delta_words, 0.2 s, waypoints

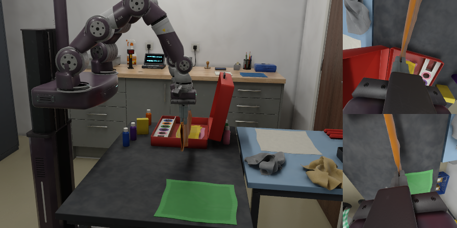R 54 385 1241, 3 100 -1, 99 -3 -13, 3. L 79 385 1435, 28 95 -14, -95 30 11, 4. Base. Camera 586, 0 28 96, 100 -1 0

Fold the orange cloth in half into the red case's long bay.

R left 2 up 4 away 36 tipaway 1 tipleft 2 close 3 L left 3 up 5 away 38 tipright 1 open 3 B500500500
